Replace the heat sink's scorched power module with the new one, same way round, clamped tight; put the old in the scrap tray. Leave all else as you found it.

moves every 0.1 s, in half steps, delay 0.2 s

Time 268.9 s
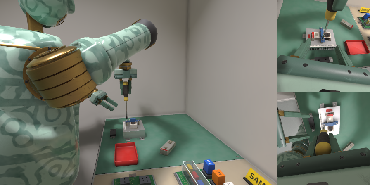C511 R484544463501600504600500492029e505481393 L467565464582556491489500401070e357565469

R499498498502616499500
R499498498500614500500
R502498499500616500500
R500500500499616498500
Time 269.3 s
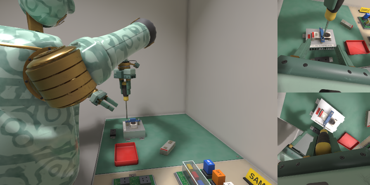C511 R483544463503600504567501425029e504480393 L467565464582556491489500401070e357565469

R499500498499616498500
R499498498500616500500
R499498498500616500500e490496503
R499498498500614500500
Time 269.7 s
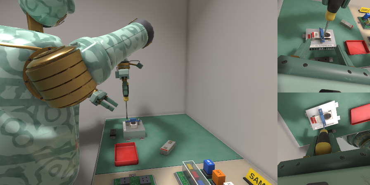C511 R484544463505600501486502401029e502480395 L467565464582556491489500401070e357565469

R500498500499608498500
R500498500500568500500
R499500498500524500500
hold
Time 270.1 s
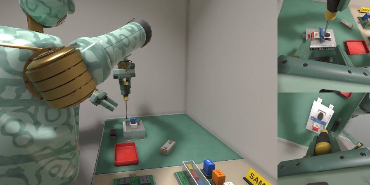C511 R484544464504600498417502444029e501480395 L467565464582556491489500401070e357565469

hold
R500508496500496500500
R500516496500484500500
R501512497500446500500
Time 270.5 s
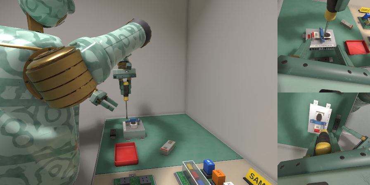C511 R484544463504600498417502445029e501480395 L467565464582556491489500401070e357565469

R502504499500408500500
R500504500500388500500
R500504500500386500500
R500504500500384500500
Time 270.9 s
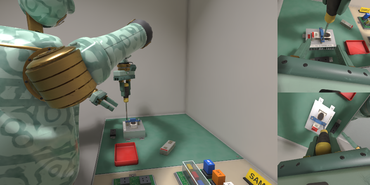C511 R484546463505600500461502408029e502481395 L467565464582556491489500401070e357565469

R500504500500384500500
R500504500500384500500
R502504499500382500500
R502504499500384500500
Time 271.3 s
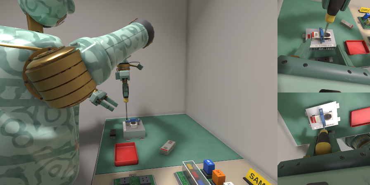C511 R484546463505600503545501410029e504481394 L467565464582556491489500401070e357565469

R500504500500384500500
R500504500500384500500
R500504500500384500500
R500504500501384502500
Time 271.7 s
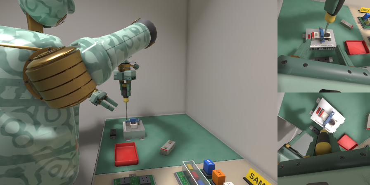C511 R484546463502600505594499466029e506481393 L467565464582556491489500401070e357565469

R500504500501382502500
R500504500501384502500
R500504500500384500500
R500504500500384500500
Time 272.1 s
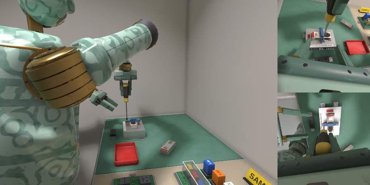C511 R484546463499600504587499549029e506482393 L467565464582556491489500401070e357565469

R500504500501384502500
R500504500501384502500
R500504500500384500500
R500504500500384500500
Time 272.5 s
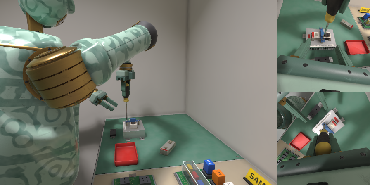C511 R484546463497600501519499598029e505483394 L467565464582556491489500401070e357565469

R500502500500392500500
R499494498501432502500
R499486498500484500500
R500486500500544500500
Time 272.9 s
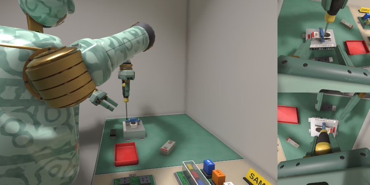C511 R484546463499600498441501581029e504483395 L467565464582556491489499401070e357565469

R500492500500590500500
R500498500500610500500
R500498500502614499500
R499498498502616499500
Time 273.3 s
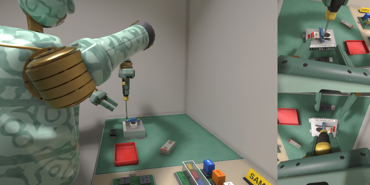C511 R484544463498600500492500600029e505482394 L467565464582556491489500401070e357565469

R499498498500616500500
R500498500500614500500
R500500500500616500500
R501500497500616500500
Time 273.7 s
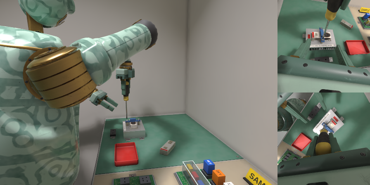C511 R484544463498600504571499571029e506481393 L467565464582556491489500401070e357565469

R501498497500616500500
R499498498500614500500
R499498498500616500500
R500498500499616498500
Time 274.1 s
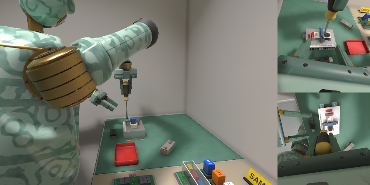C511 R484544463501600505600499502029e506480392 L467565464582556491489500401070e357565469

R500498500499614498500
R499500498500616500500
R501500497500616500500
R501500497500616500500
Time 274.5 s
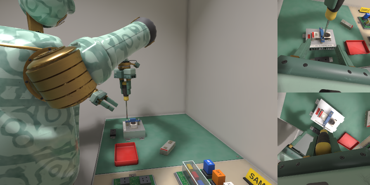C511 R484544463504600504558501419029e504480393 L467565464582556491489500401070e357565469

R499498498500616500500
R499498498500614500500e485492506
R499498498499614498500
R499498498499616498500
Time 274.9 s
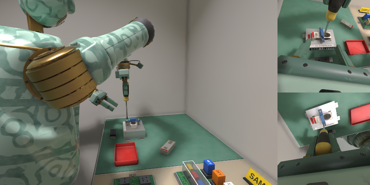C511 R484544463505600501475502403029e502479394 L467565464582556491489500401070e357565469

R499500498500608500500
R500508500500566500500
R500516500500516500500
R499512498500456500500
